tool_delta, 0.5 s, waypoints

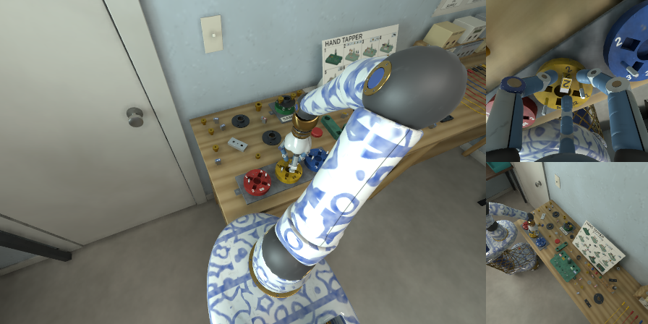R 183 626 440, 0 100 -4, 77 -3 -64, 36, tips 0 -23 146, 20 12 147, -28 16 146. Base. Head -22 55. Camera 675, 0 82 57, 100 0 0

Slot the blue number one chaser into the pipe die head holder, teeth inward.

R495498445499500492513t500490500i508504500m500501500 B500500500
